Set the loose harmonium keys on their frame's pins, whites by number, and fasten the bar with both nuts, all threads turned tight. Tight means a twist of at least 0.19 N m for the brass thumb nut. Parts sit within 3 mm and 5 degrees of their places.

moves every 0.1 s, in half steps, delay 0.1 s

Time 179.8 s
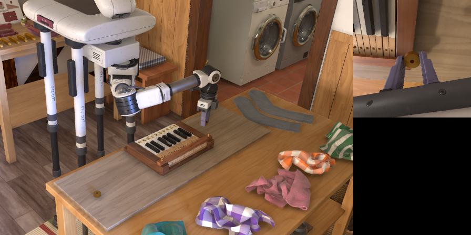C529 R550734644501600501525499597026e469694607

R519508457500418500500
R513512472500446500500
R507514487500472500500
R502510496500488500500
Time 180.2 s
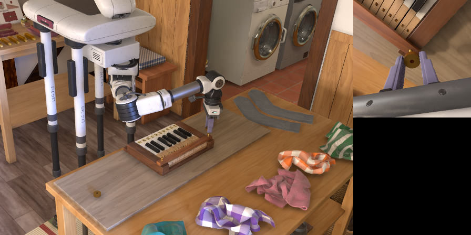C529 R553736637500600501482499598026e471699606

hold
hold
hold
R499502498500492500500
R499506498500484500500
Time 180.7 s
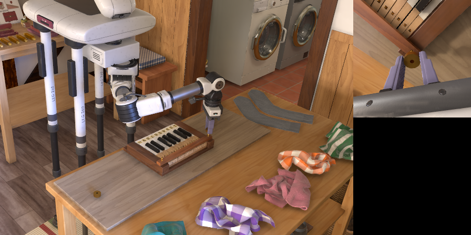C529 R553737637501600501481499598026e470699606

R499508498500488500500
R498508501
R500506500
R500506500
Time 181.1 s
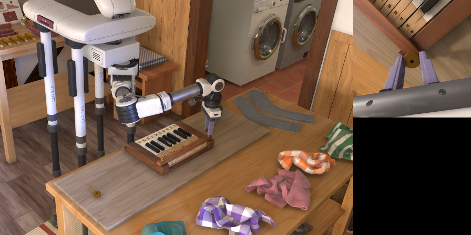C529 R553738637501600501473499596026e470701606

R500506500
R500506500
hold
hold
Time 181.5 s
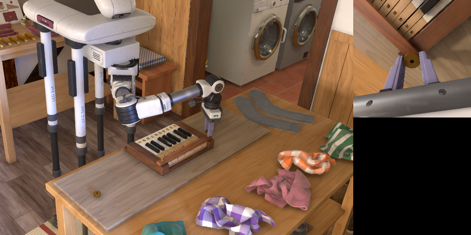C529 R553740637500600501473499596026e470701605

hold
R500504500
R500510500
R500510500
R500506500500506500500
